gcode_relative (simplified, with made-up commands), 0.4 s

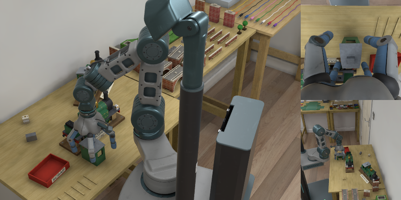R 365 -61 63, 0 0 -100, 87 49 0, 124, tips 0 -77 160, 61 0 157, 0 65 159, -62 0 158. Base. Camera -258 888 1121, 30 -74 -60, -93 -37 -1

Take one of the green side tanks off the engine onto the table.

G91 G1 X0.0 Y0.0 Z9.7 A0.0 B0.0 C0.0 S145.6
M100 (thumb) 0.0 -11.7 -2.2
M100 (middle) 0.0 6.9 -0.2
